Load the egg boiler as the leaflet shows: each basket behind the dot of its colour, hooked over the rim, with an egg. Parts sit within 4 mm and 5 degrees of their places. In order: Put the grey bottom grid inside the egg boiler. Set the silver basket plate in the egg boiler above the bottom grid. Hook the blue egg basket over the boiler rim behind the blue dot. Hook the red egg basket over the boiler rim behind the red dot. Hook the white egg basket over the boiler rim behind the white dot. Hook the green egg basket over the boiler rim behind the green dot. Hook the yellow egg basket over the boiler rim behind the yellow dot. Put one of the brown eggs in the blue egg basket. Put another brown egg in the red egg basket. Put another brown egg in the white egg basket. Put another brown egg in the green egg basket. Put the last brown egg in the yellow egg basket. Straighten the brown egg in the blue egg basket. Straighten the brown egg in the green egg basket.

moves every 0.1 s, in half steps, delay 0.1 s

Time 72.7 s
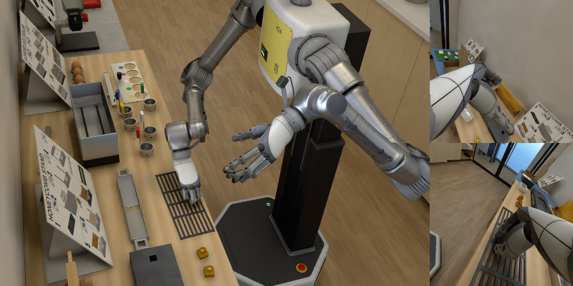C540 R499813543507600502530500405012t516535634i525563635m506563634r489544569e498761652 L521694468418556513512495599104t509510633i525388635m506387635r489387631e638710473

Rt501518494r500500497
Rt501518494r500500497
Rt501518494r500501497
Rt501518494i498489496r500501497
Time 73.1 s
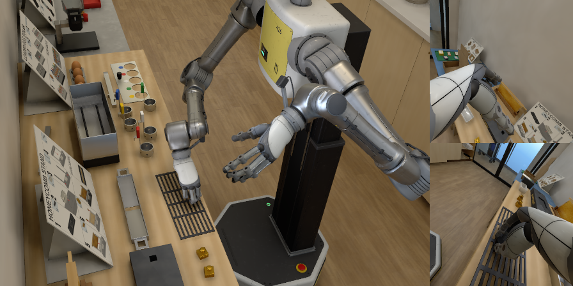C540 R499813543507600502530500405011t516535634i525563636m507563635r489544565e498761652 L521694468418556513512495599104t509510633i525388635m506387635r489387631e638710473

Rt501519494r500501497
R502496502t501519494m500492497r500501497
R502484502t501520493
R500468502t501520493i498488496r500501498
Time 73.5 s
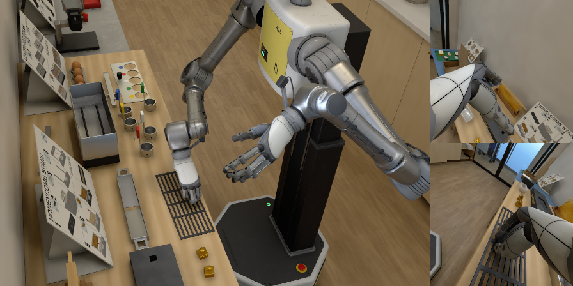C540 R499812543507600502530500405011t516535634i525563636m507563635r489545561e498761652 L521694468418556513512495599104t509510633i525388635m506387635r489387631e638710473

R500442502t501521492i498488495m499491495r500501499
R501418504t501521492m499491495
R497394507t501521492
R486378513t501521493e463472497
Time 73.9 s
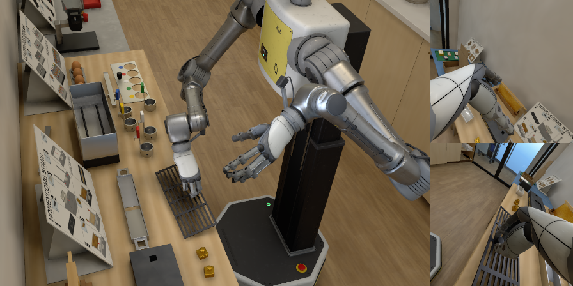C540 R499800544507600502530500405010t516536634i526562635m506563635r489546560e493758653 L521694468418556513512495599104t509510633i525388635m506387635r489387631e638710473

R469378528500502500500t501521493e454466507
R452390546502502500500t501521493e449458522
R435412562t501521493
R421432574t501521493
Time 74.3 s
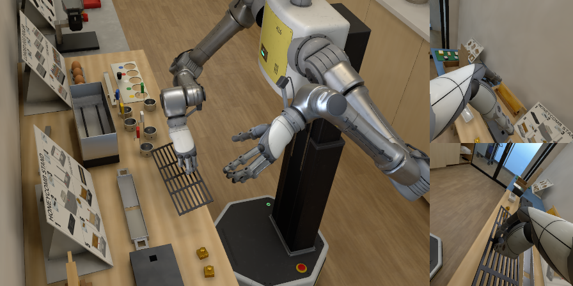C540 R491777550507600502529500404010t516536634i526562635m506563635r489546560e484750658 L521694468418556513512495599104t509510633i525388635m506387635r489387631e638710473

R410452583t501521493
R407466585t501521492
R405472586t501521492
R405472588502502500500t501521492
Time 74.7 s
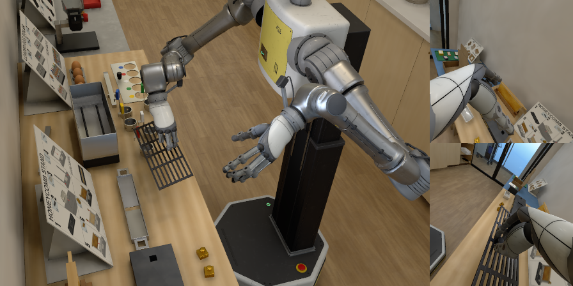C540 R473768566507600502529500404010t516536634i526562635m506563635r489546560e476742672 L521694468418556513512495599104t509510633i525388635m506387635r489387631e638711473

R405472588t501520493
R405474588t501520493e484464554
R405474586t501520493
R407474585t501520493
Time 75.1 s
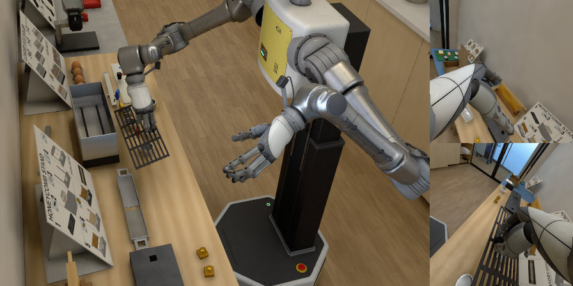C540 R453763584507600502528500404010t516536634i526563635m506563635r489546560e473734684 L521694468418556513512495599104t509510633i525388635m506387635r489387631e638711473

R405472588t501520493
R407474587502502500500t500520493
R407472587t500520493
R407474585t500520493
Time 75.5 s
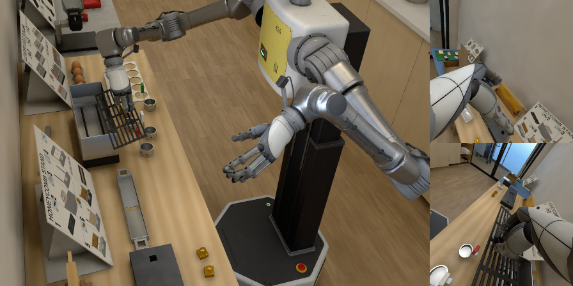C540 R434758601508600503528501404010t516536634i526563635m506563635r489546560e470726692 L521694468418556513512495599104t509510633i525388635m506387635r489387631e638711473

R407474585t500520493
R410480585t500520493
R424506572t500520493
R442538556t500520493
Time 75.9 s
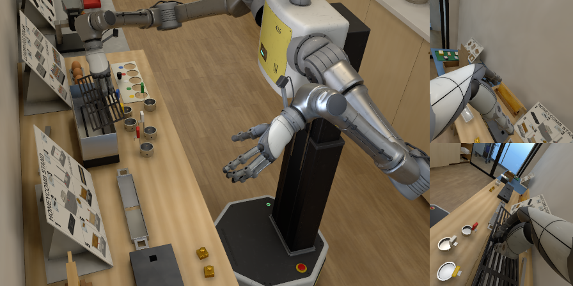C540 R414755618508600503528500404010t516536634i526562635m506563635r489546560e467718694 L521694468418556513512495599104t509510633i525388635m506387635r489387631e638711473

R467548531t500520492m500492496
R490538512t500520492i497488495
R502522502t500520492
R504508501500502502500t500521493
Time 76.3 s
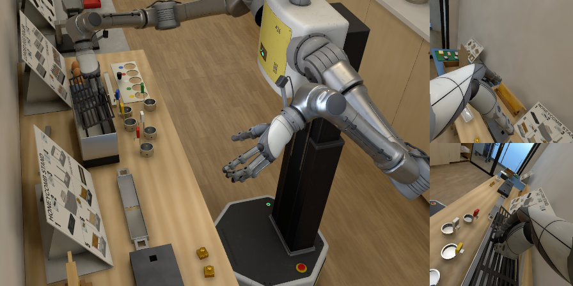C540 R408764624508600503528501404011t516536634i526562635m506563635r489546560e467720692 L521694468418556513512495599104t509510633i525388635m506387635r489387631e638711473

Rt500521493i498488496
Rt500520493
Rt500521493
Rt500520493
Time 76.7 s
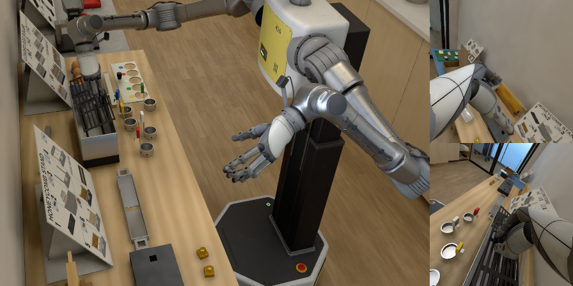C540 R408764624508600503527501404010t516536634i526562635m507563635r489546560e467720692 L521694468418556513512495599104t509510633i525388635m506387635r489387631e638711473

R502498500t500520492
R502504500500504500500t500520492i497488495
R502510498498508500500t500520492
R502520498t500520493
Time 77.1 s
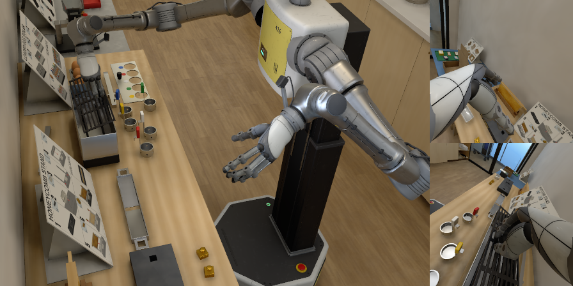C540 R408766623508600502523500403010t516536633i526562635m507563635r489546560e468721692 L521694468418556513512495599104t509510633i525388635m506387635r489387631e638711473

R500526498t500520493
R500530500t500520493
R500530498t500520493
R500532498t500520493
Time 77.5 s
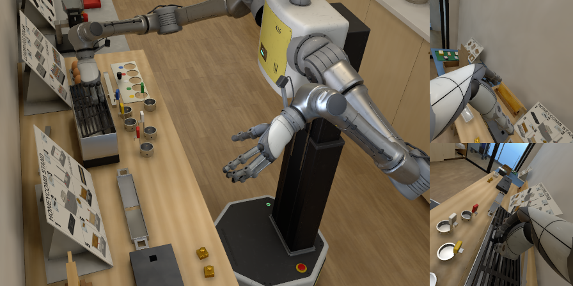C540 R408772623509600502523500403010t516536633i526562635m507563635r489546560e468724691 L521694468418556513512495599104t509510633i525388635m506387635r489387631e638711473

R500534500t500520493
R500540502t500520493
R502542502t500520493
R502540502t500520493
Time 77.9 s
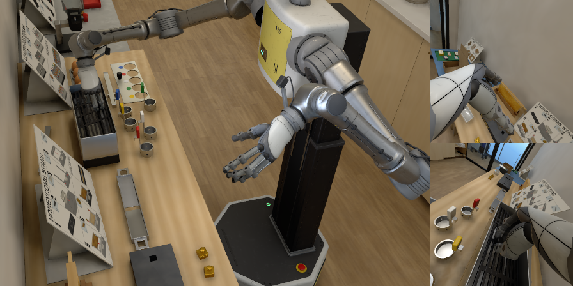C540 R408782622509600502523500403011t516536633i526562635m507563635r489546560e469727688 L521694468418556513512495599104t509510633i525388635m506387635r489387631e638711473

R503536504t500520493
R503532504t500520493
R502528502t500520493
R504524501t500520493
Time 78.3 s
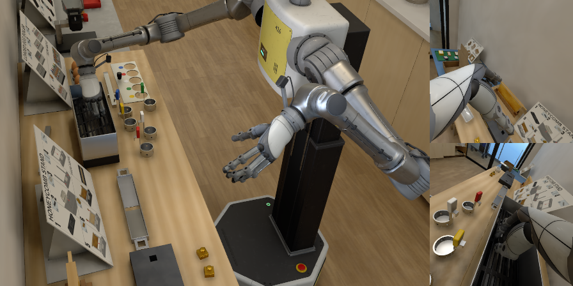C540 R408789622509600502523500403011t516535633i526562635m507563635r489546560e470729686 L521694468418556513512495599104t509510633i525388635m506387635r489387631e638711473

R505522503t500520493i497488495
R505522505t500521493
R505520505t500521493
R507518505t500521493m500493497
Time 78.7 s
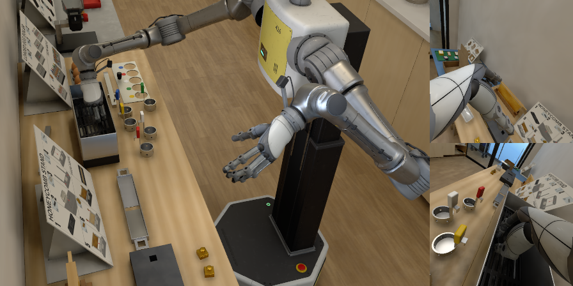C540 R408794623508600502523500403010t516535634i526562635m506562634r489546560e471731685 L521694468418556513512495599104t509510633i525388635m506387635r489387631e638711473

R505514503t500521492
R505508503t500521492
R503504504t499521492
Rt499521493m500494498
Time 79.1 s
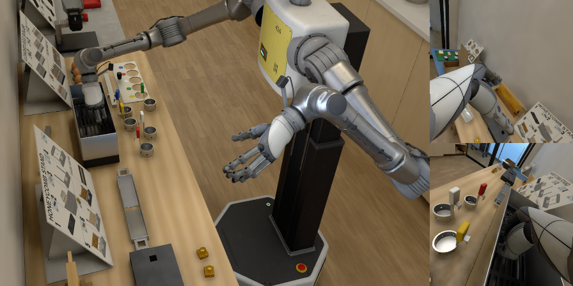C540 R409796623508600502523500403010t516535634i526562635m507562634r489546560e472732685 L521694468418556513512495599104t509510633i525388635m506387635r489387631e638711473

Rt499521493
Rt499521493
Rt499521492
R502498502t499516495i498491497m500495499
R502500502t500506498i499497499m500498499
Rt500499500i500501500m500500499
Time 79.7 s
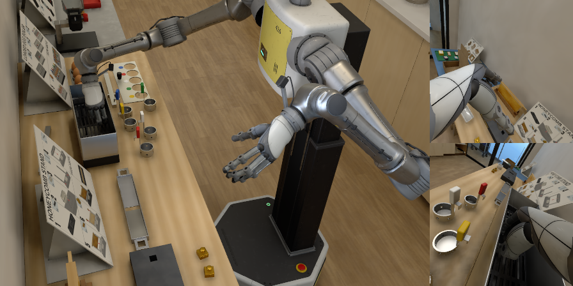C540 R409796623508600502523500403012t516534634i526563635m507562634r489546560e472732685 L521694468418556513512495599104t509510633i525388635m506387635r489387631e638711473

Rm500501500
Ri500501500m500501500
Rt500499500m500501500
Rt500498500i500503500m500503500
Rt499494500i500508500m500509501r500499503
Rt499491500i500511500m500512501r500498506
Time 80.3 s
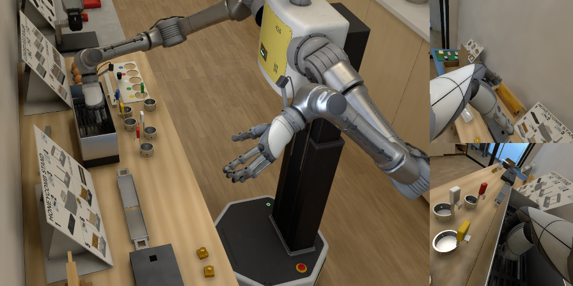C540 R409796623508600502523500403018t515531634i526566635m507566634r489546560e472732685 L521694468418556513512495599104t509510633i525388635m506387635r489387631e638711473

R500486502i500510500m500510501r500497507
R500468502r500499506
R500446502t500499500r500500505
R503426504500502500500r500500503
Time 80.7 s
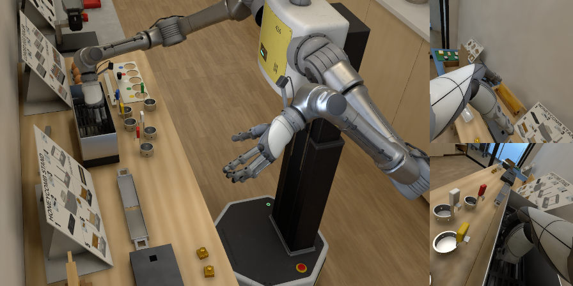C540 R409790623508600502523500403038t514523634i526577635m507578635r489544569e471731687 L521694468418556513512495599104t509510633i525388635m506387635r489387631e638711473

R502402508500512498500
R502388512500524498500r500500501
R503400524500542498500e511476565
R503424534500558498500
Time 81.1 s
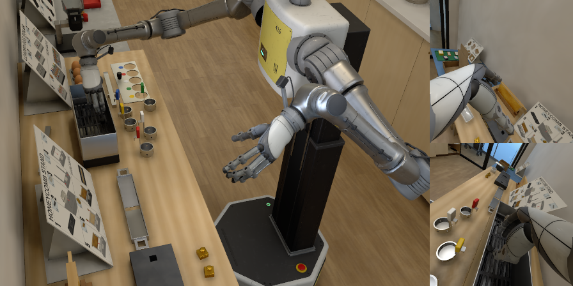C540 R409770625508600501507501400038t514523634i526577635m507578635r489544571e472726697 L521694468418556513512495599104t509510633i525388635m506387635r489387631e638711473

R502450544497566496500
R502468551497568496500
R501484559498568498500
R502494565498568498500
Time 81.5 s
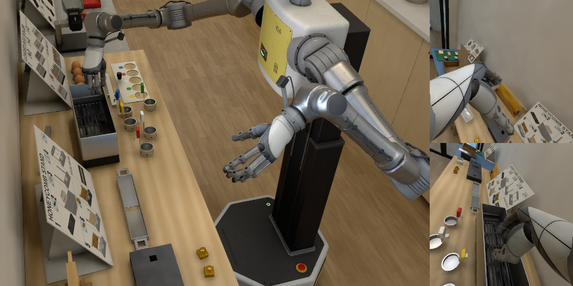C540 R409762634509599496460500408038t514523634i526577635m507578635r489544571e481726712 L521694468418556513512495599104t509510633i525388635m506387635r489387631e638711473

R504506575498566498500
R503516581500566498500
R503524587500566498500
R503528589498568498500
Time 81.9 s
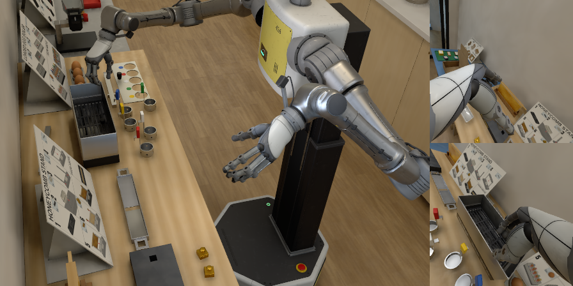C540 R409765650508599491422500437038t514523634i526577635m507578635r489544571e493731724 L521694468418556513512495599104t509510633i525388635m506387635r489387631e638711473

R503530591498568500500
R504532593500568500500e560542515
R503532591500566500500e554544504
R505532591500566500500
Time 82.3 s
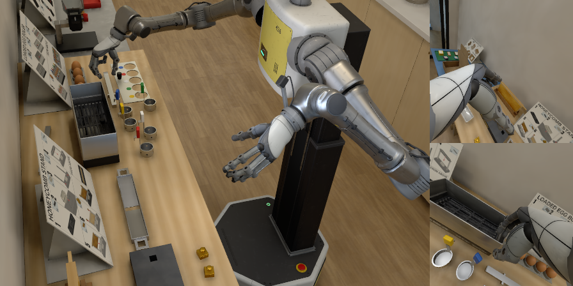C540 R409770668503599486402500480038t514523634i526577635m507578635r489544571e506738728 L521694468418556513512495599104t509510633i525388635m506387635r489387631e638711473

R505532591500568500500
R505532591500568500500
R503534591502568500500
R503534591502568500500
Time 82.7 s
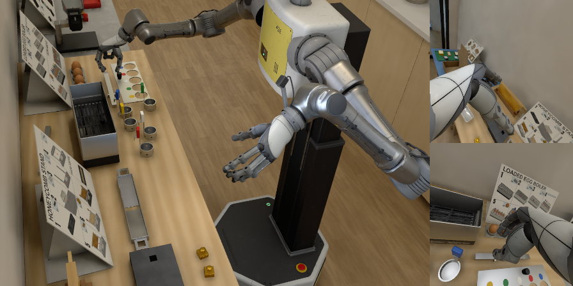C540 R409776685497599485402500522038t514523634i526577635m507578635r489544571e514746726 L521694468418556513512495599104t509510633i525388635m506387635r489387631e638711473

R503532589500568500500
R505532589500568500500
R505534589502568500500
R505534589502568500500e492518471
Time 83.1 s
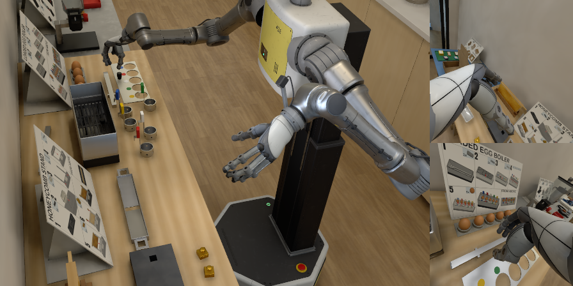C540 R409783705489599487428500569038t514523634i526577635m507578635r489544571e517752721 L521694468418556513512495599104t509510633i525388635m506387635r489387631e638711473

R505536589502568500500e486514472
R505540589500566500500
R504560575502554500500
R503574556502540500500
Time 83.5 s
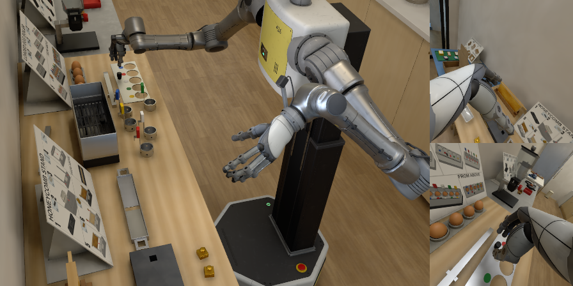C540 R410791723484598493464501593038t514523634i526577635m507578635r489544571e514755715 L521694468418556513512495599104t509510633i525388635m506387635r489387631e638711473

R504570532502522500500
R502548512 L502498502
R502526502502502500500
R502512500
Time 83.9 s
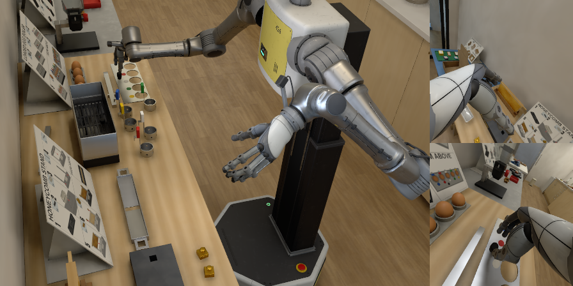C540 R410802727483598495474500597038t514523634i526577635m507578635r489544571e514757712 L521694468418556513512495599104t509510633i525388635m506387635r489387631e638711473

hold
hold
hold
hold
hold
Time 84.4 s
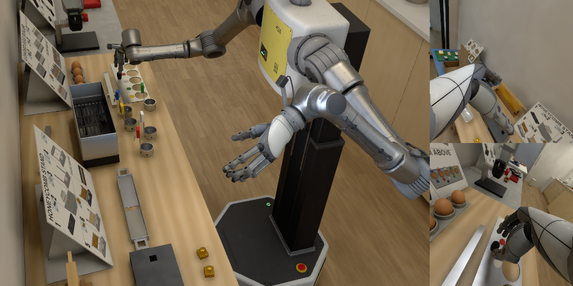C540 R410802727483598496474500597038t514523634i526577635m507578635r489544571e514758711 L521694468418556513512495599104t509510633i525388635m506387635r489387631e638711473

R504500499
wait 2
R500498500
hold
R502500500t500502500i500499500m500498500
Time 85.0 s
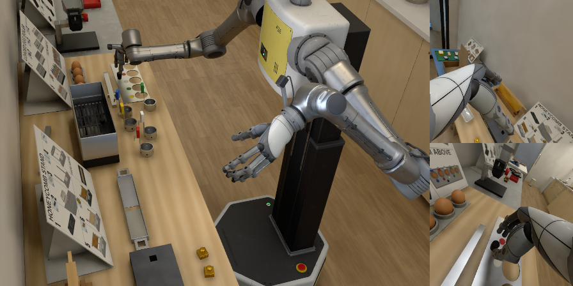C540 R410803727483598496474500597038t514523634i526577635m507578635r489544571e514758711 L521694468418556513512495599104t509510633i525388635m506387635r489387631e638711473

R502508502t501505500i500496500m500495500
R500516502i500496500m500495500
R500524502t501504500i500496500m500495500
R500526502t501503500i500496500m500495500e498500498
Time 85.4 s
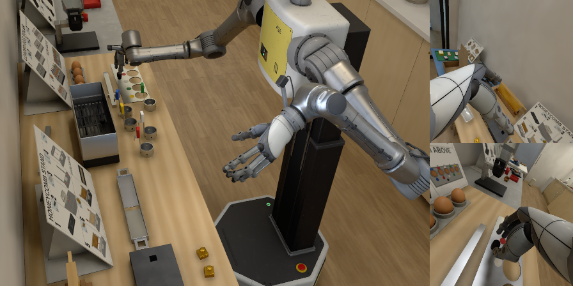C540 R410806727483598496474500597028t515528634i526573635m507572635r489544571e514758710 L521694468418556513512495599104t509510633i525388635m506387635r489387631e638711473

R502524502t501503500i500496500m500495500
R502518502t501503500i500496500m500495500
Rt501503500i500495500m500495500
R502502502t501503500i500495500m500494500
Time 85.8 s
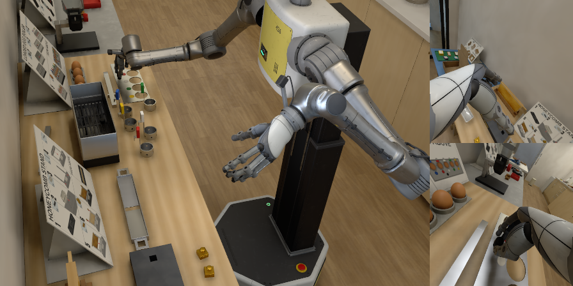C540 R410810727483599496474500597019t515532634i526568635m507566636r489544571e514758710 L521694468418556513512495599104t509510633i525388635m506387635r489387631e638711473

Rt501504500i500495500m500499499
Rt500499500i500495500m500500499
Rt500504499i499498499m500496498
Rt501512497i498495498m499491498r500500497
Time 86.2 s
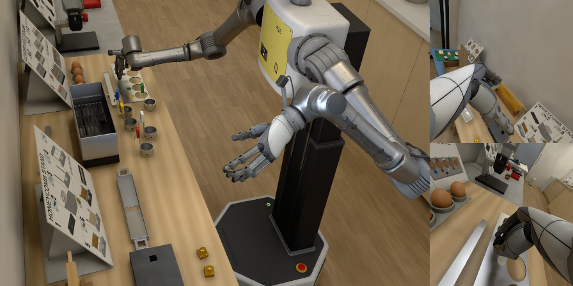C540 R410810727483598496474500597016t516532634i526564636m507565635r489544571e514758710 L521694468418556513512495599104t509510633i525388635m506387635r489387631e638711473

Rt502517495i498494497m499490497
Rt501516495r500500497
Rt501516495i499493498r500500497
Rt501516496r500500497
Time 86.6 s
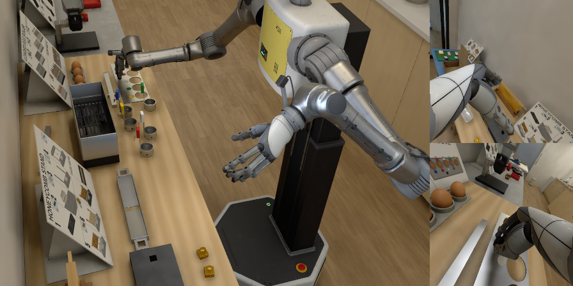C540 R410810727483598496474500597013t516534634i525564635m506563636r489544567e514758710 L521694468418556513512495599104t509510633i525388635m506387635r489387631e638711473

Rt501516496r500500497
Rt501516495r500501497
Rt501516495r500501497
R500496500t501516495r500501497
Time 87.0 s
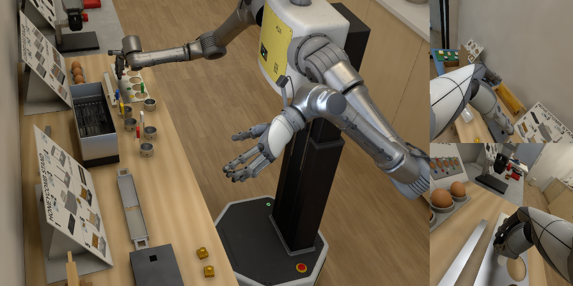C540 R410810727483598496474500597013t516534634i526564635m506563636r489545563e514758710 L521694468418556513512495599104t509510633i525388635m506387635r489387631e638711473

R500486500t501516495
R500468502t501515495r500501498
R502440502t501518494i498491497m500490496
R502414500500496500500t500516495i498492497m500491496r500501499
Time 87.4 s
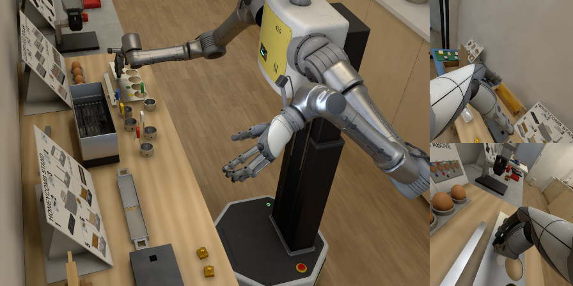C540 R410802727483598496474500597013t516534634i526564635m507563636r489546560e514758711 L521694468418556513512495599104t509510633i525388635m506387635r489387631e638711473

R502390500500484500500t501519494i498491497m500490496e497474539
R502376500500468500500t501521493i498490497m499489495e503464556
R502384491500450498500t501523492e512458563
R501402484500438498500t501523492e518456564
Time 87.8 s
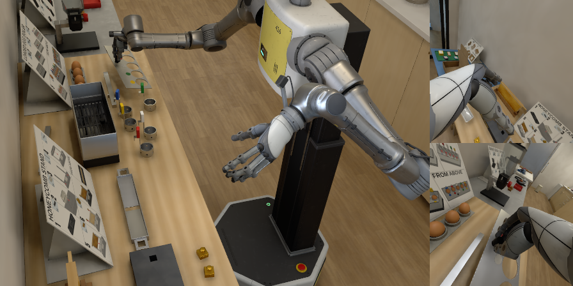C540 R410782726484598493455499589013t516534634i525564635m506562636r489546560e515752721 L521694468418556513512495599104t509510633i525388635m506387635r489387631e638711473

R501422473500432500500t501523492i498490496e520456559
R501434465498432500500t501522492e519456555
R501442455498432500500t501523492
R502450447498432500500t501523492
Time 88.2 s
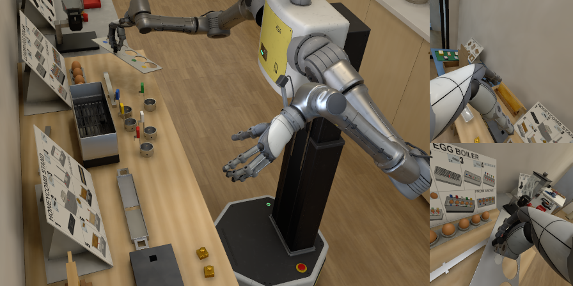C540 R410767717490599486416499554013t516534634i525564635m506562636r489546560e519743732 L521694468418556513512495599104t509510633i525388635m506387635r489387631e638711473

R502460436498432500500t500522492
R502468428498432500500t500523492
R500474418498430500500t500523492
R501480412498430500500t500522492
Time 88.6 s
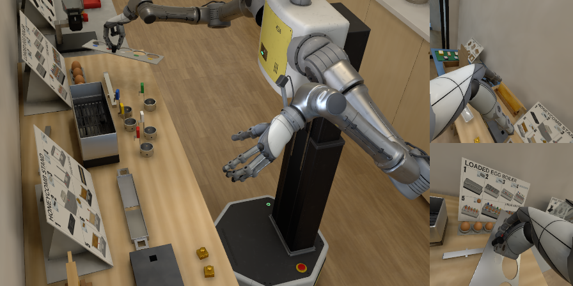C540 R410763704497599483401499514013t516534634i525564635m506562636r489546560e518736737 L521694468418556513512495599104t509510633i525388635m506387635r489387631e638711473

R502484408498432500500t500522492
R502486406498432500500t500523492
R502486406498432500500t500522492
R502484406498432500500t500522492
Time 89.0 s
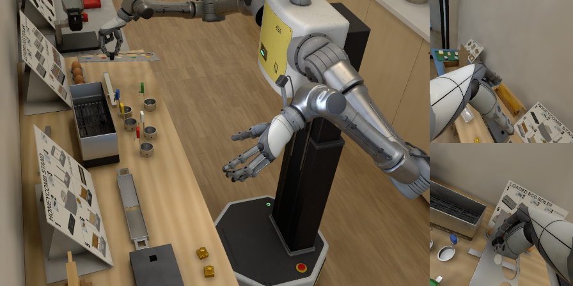C540 R410760682506599484408499461013t516534634i525564635m506562636r489546560e510730737 L521694468418556513512495599104t509510633i525388635m506387635r489387631e638711473

R502484404496432501500t499522492
R502484404496430501500t499522492
R500484404498432500500t499522492
R502486406498432500500t499522492
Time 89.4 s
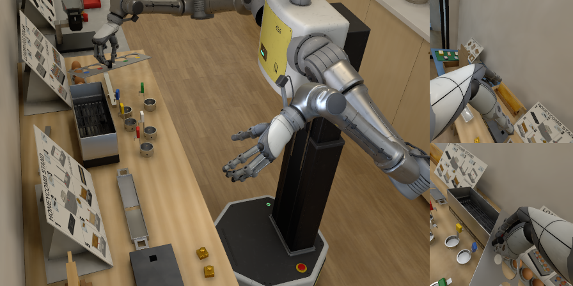C540 R411758663513598488436499423013t516534634i525564635m506562636r489546560e497726731 L521694468418556513512495599104t509510633i525388635m506387635r489387631e638711473

R502486404498432500500t499522492
R502484404498432500500t499522492
R502484404498432500500t499522492
R504484404500432500500t499522492
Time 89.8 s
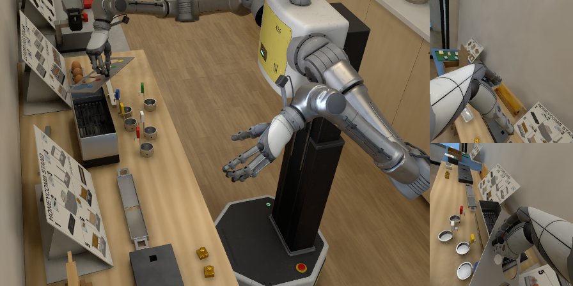C540 R411757646517598493474498403013t516534634i525564635m506562636r489546560e481724716 L521694468418556513512495599104t509510633i525388635m506387635r489387631e638711473

R505484399500432500500t498522492
R504484393500436500500t498522492
R504486393500450500500t498522492
R503490402500466500500t498522492
